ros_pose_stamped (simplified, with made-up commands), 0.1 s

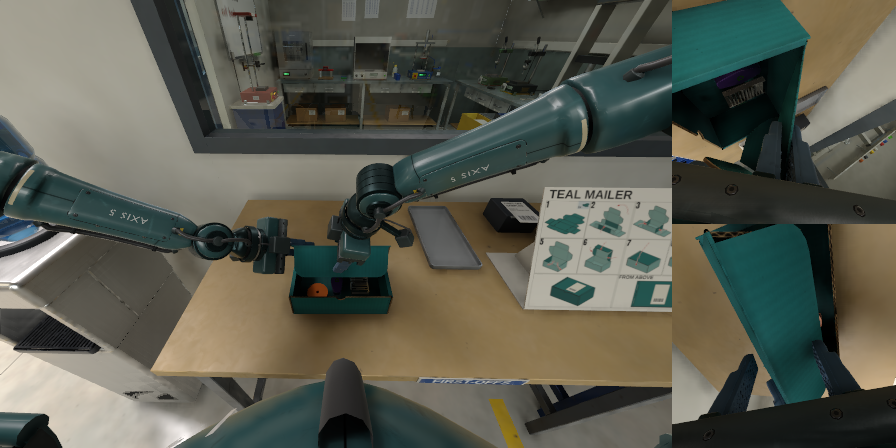R 446 4 166, 28 26 -92, -96 2 -29, 60. L 478 79 144, 46 -70 -54, 76 -1 65, 8. Base. Head 2 40. Camera 114 3 526, 77 2 -64, 3 -100 0
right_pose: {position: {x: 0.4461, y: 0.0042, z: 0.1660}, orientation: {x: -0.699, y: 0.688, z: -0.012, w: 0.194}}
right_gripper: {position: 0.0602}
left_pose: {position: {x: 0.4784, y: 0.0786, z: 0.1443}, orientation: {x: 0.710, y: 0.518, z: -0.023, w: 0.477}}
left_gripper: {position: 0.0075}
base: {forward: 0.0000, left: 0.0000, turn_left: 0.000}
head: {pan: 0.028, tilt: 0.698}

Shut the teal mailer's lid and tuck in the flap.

right_pose: {position: {x: 0.4444, y: 0.0042, z: 0.1498}, orientation: {x: -0.699, y: 0.680, z: -0.039, w: 0.216}}
right_gripper: {position: 0.0600}
left_pose: {position: {x: 0.4687, y: 0.0785, z: 0.1355}, orientation: {x: 0.711, y: 0.485, z: 0.017, w: 0.509}}
left_gripper: {position: 0.0040}
head: {pan: 0.029, tilt: 0.696}
